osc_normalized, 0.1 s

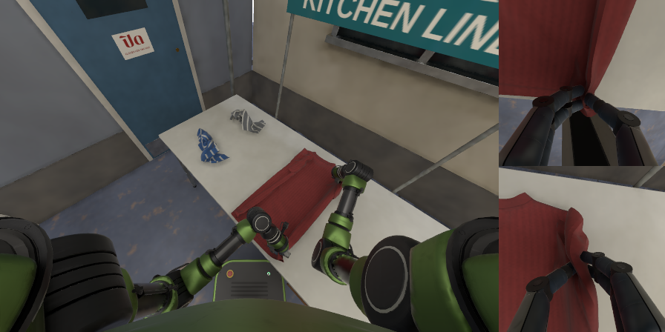R 531 -487 868, 10 -47 -88, -69 -66 28, 0, tips 0 -9 146, 12 5 146, -12 7 148. L 215 -126 841, -13 -17 -98, -60 -77 21, 0, tips 0 11 145, 12 -5 147, -12 -3 146. Base. Head 0 55. Camera 105 -2 1633, 57 0 -82, 0 -100 0

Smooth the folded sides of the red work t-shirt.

[0.041, 0.043, 0.010, -0.021, 0.034, 0.000, 1.00, 0.000, 0.000, 0.000, 0.000, 0.000, 0.000, 0.000, 0.000, 0.000, 0.031, 0.030, 0.014, -0.027, 0.028, 0.002, 1.00, 0.000, 0.000, 0.000, 0.000, 0.000, 0.000, 0.000, 0.000, 0.000, 0.000, 0.000, 0.000, 0.000, 0.000]
